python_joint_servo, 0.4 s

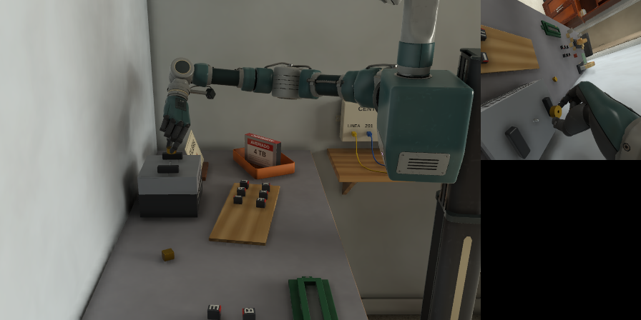R joints 82 37 -71 57 118 -84 -108, 660 -157 195, 36 20 -91, -48 88 0, 11, tips 15 29 124, 15 66 125, 7 45 63, -10 42 56, -22 42 51. Torso joints 655. Base. Camera 273 1168 690, 13 -92 -37, -99 -14 -1
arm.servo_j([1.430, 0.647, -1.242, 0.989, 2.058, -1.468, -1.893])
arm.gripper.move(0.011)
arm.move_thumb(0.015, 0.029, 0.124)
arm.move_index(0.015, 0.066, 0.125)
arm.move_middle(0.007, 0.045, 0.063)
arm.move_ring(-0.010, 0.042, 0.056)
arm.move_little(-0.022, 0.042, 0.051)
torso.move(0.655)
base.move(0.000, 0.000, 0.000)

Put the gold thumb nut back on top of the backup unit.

arm.servo_j([1.446, 0.547, -1.240, 0.723, 2.051, -1.640, -2.153])
arm.gripper.move(0.000)
arm.move_thumb(0.016, 0.040, 0.121)
arm.move_index(0.016, 0.054, 0.122)
arm.move_ring(-0.010, 0.041, 0.057)
arm.move_little(-0.021, 0.042, 0.051)
